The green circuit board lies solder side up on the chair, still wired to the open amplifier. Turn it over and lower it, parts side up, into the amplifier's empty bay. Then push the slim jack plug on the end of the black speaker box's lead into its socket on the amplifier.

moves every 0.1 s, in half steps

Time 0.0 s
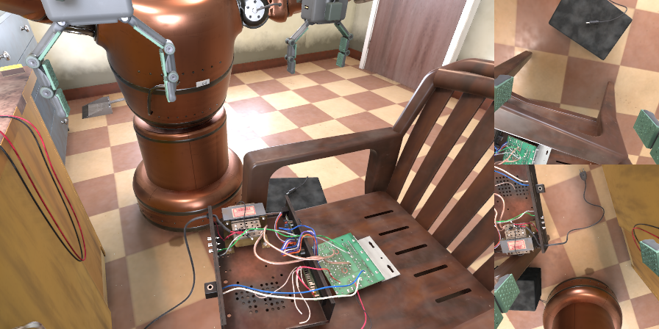C536 R450547353500600500406500466138e365496377 L544566450500600500594500533138e592521519

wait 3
R500498500 L497500500
L493500498500498503500
L485500495498494507500
L477500491498490513500
L467500486497486518500
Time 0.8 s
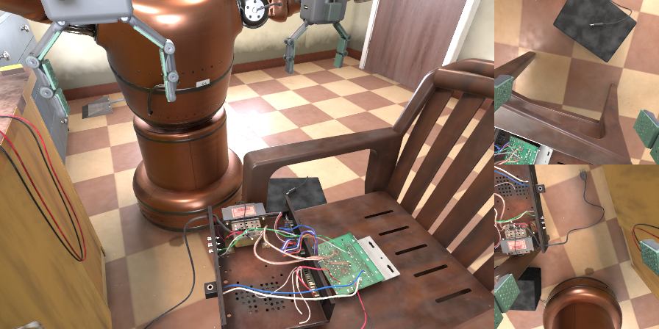C536 R450547353500600500406500466138e365496377 L542566449497600499593503536138e592521519

R498500501 L456498480497482524500e505516493
L445496476496476530500e503518492
L435492471496472535500e505522493
L427486468498466541500e505522493
L419478461501460547500e506524492
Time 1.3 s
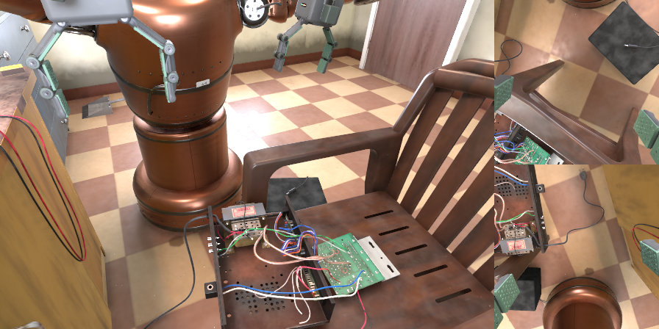C536 R450548353500600500406500466138e365496377 L530565444476597495583523551138e592523518

L412470457503456553500e506528489
L409460449508450559500e507528483
L407448441514446565500
L408434434519442571500
L413422427526438576500
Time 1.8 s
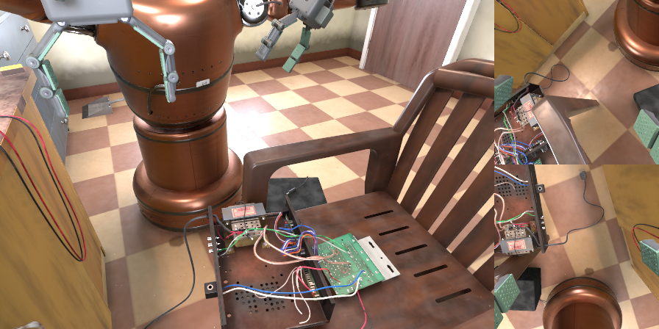C536 R450547353500600500406500466138e365496377 L512557433442580486544545578138e593527514

L423410416534434582500
L435402406543430587500
L450394393551430590500e505538475
L469392381559430597500e502532472
L490392369568430600500
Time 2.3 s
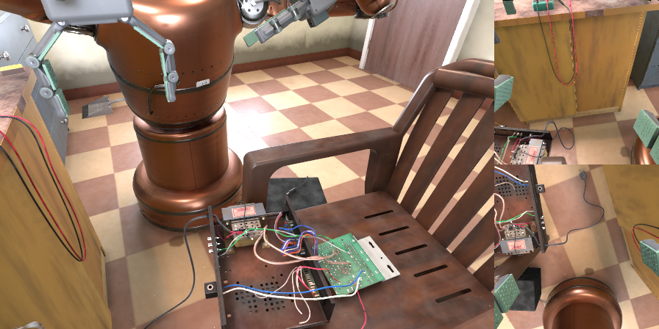C536 R450547353500600500406500466138e365496377 L499537414415542469477523595138e594533508

L513400356577430605500
L535410348583430608500e499528462
L554424342585434611500e499524462
L570438342585436611500e497514460
L581452346583438608500e497510460
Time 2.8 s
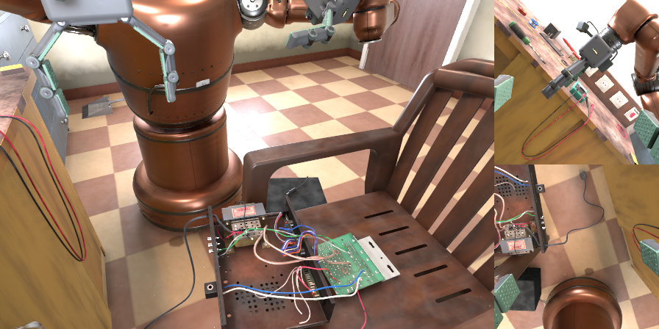C536 R450548353500600500406500466138e365496377 L504520386418506443449448569138e594538500

L587466356580440605500
L588478372576442598500
L586492389572442593500
L584506404570442585500e496476461
L581522422570442575500e496470464
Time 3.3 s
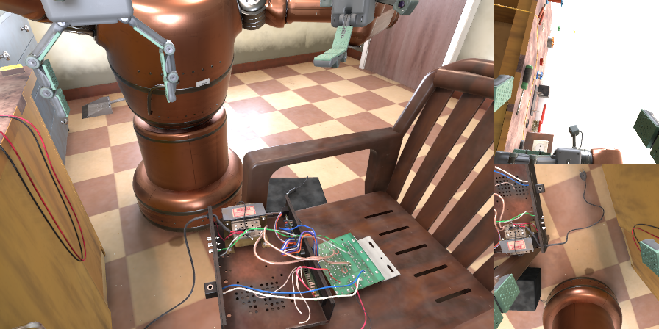C536 R450548353500600500406500466138e365496377 L524514356453497412498400504138e593536492

L577546439570444563500e495462467
L576570453570446551500e493458464
L573590469572450538500e490454461
L574606481573456527500
L569618494575464517500
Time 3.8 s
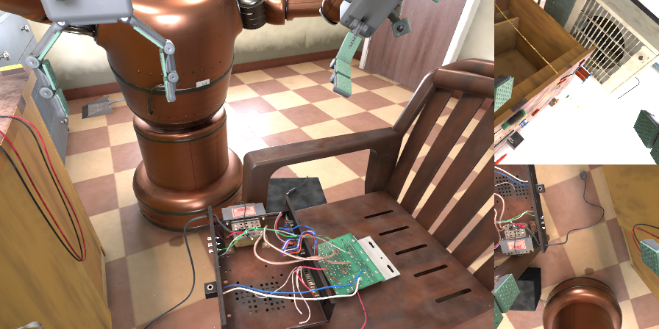C536 R450547353500600500406500466138e365496377 L541528346483532407541416463138e592527485

L562622507574472510500e486454459
L554620520575478507500e483452456
L543614532575484504500e481452453
L532602546573490505500e478448453
L520590560575496507500e475450450
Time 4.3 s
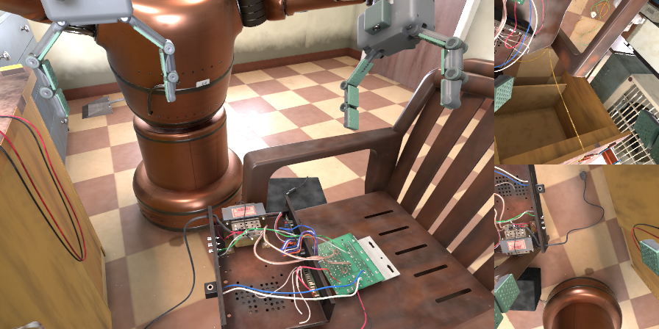C536 R450547353500600500406500466138e365496377 L552553350492575434553447434138e589518476

L509574569573498508500e472444453
L500556577570500508500e471446454
L495536580566500509500e468444454
L491516582563500509500e465440456
L491500579559500510500e465442459
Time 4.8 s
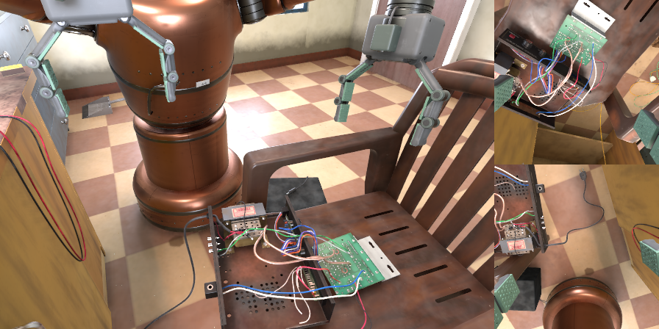C536 R450548353500600500406500466138e365496377 L552565365486596477556489418138e583507467

L490482577553500510500e464442465
Re500498500 L487468574549502511500e464444470
L488458569543502510500e463442476
L487450564540502510500e463446476
L487446559535500510500e467450481
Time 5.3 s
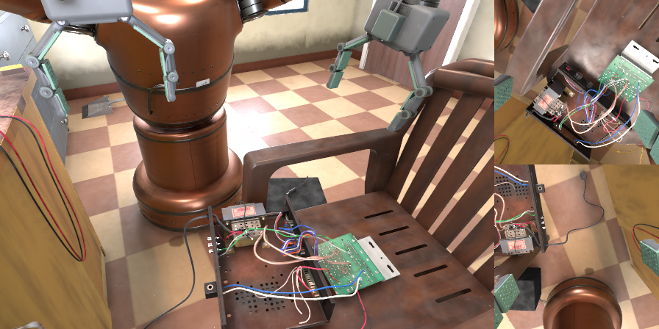C536 R450547353500600500406500466138e365496377 L550559380478597511555522419138e576495461

L486442551532502509500e467454486
L488440547526502509500e471458488
L487442540522502510500e473462487
L489446536519502510500e476466494
L491450532516500510500e478468496
